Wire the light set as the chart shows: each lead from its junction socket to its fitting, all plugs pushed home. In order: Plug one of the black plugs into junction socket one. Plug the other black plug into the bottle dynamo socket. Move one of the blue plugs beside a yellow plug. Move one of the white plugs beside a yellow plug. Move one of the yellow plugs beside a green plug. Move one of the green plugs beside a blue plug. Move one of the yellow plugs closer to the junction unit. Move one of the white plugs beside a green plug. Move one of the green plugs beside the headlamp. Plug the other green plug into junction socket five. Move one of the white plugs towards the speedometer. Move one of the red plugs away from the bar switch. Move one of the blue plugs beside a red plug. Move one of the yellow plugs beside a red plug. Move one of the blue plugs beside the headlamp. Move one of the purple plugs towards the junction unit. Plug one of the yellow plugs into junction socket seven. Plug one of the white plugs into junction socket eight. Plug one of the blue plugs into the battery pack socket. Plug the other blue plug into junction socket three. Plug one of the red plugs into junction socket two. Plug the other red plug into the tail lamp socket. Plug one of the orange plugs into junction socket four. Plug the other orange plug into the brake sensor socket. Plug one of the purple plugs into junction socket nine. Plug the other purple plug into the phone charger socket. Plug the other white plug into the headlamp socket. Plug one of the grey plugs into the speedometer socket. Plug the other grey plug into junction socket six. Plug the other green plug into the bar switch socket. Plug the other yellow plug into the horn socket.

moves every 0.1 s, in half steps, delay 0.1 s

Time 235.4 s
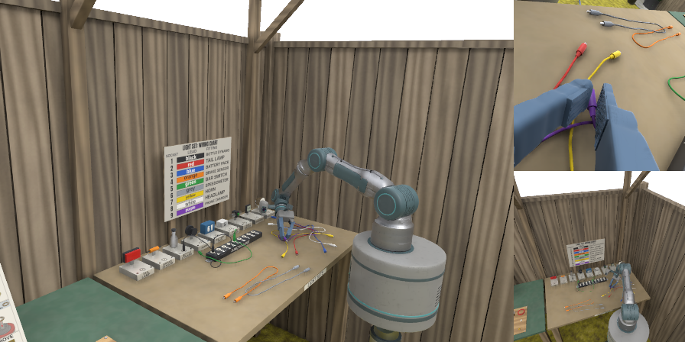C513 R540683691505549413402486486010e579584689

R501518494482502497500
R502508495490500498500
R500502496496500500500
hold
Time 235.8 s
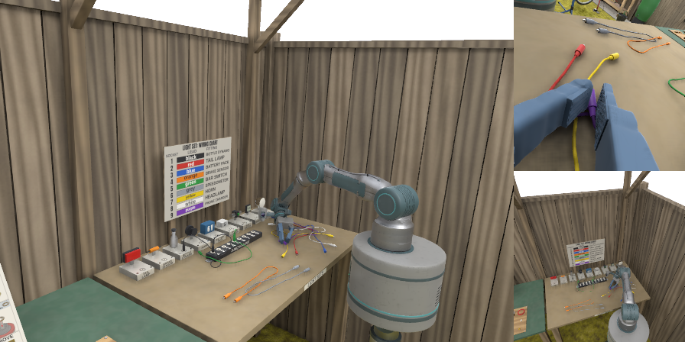C513 R540687690505538408401487489010e578599692

hold
hold
R501498497500500500510
R501498497500500500508
hold
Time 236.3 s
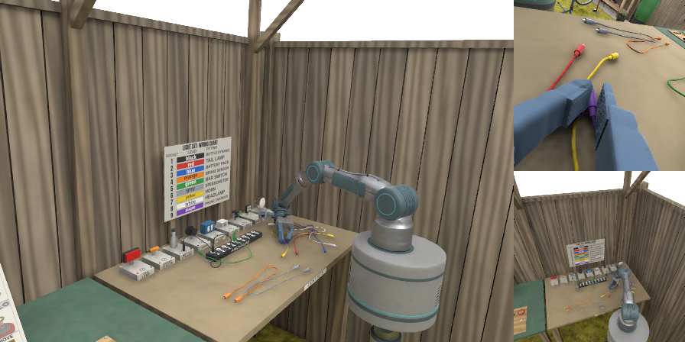C513 R540687690505538408402486489010e578600692

hold
hold
hold
R502498495
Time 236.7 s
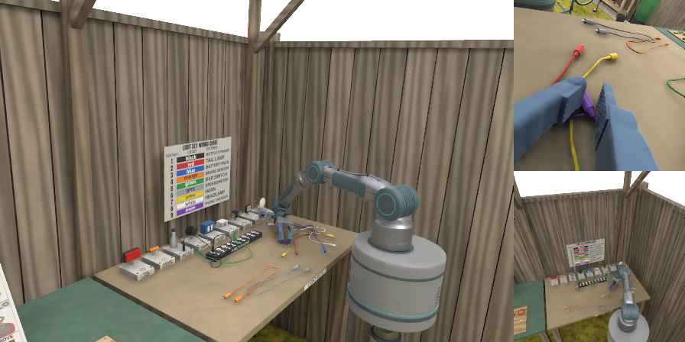C513 R540687690505538408402486489017e578600692

R502488495
R501474497502500499516
R496460506
R493456509
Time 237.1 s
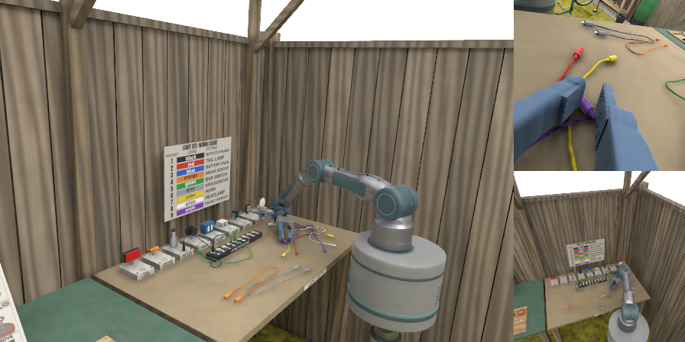C513 R540685690505538408401487489018e579597692

R496470506
R500488500
hold
hold
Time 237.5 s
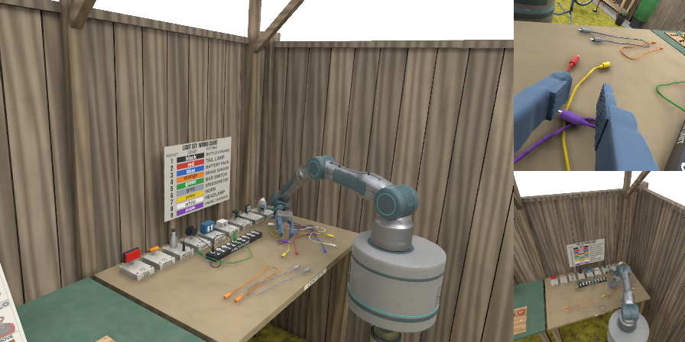C513 R539679692505538408401487489034e579594691

hold
hold
R503490503508502499500
R506482506516506497500
R511472511526508495500
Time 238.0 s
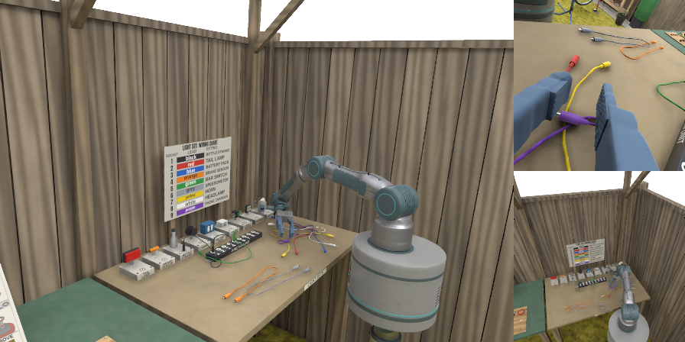C513 R539679692505540408401487490034e579593691

R515470515532508493500
R515464517537510493500
R516464518539510492500
R515464519538510492500
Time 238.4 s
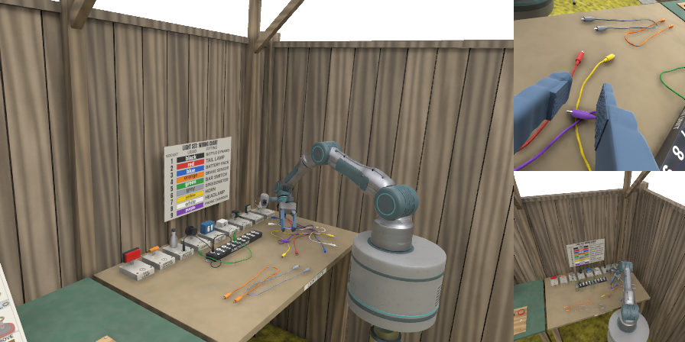C513 R541673696501558419400494494034e583574688

R514464520538510493500
R514464520537510492500
R515462519536510492500
R515464519536510491500
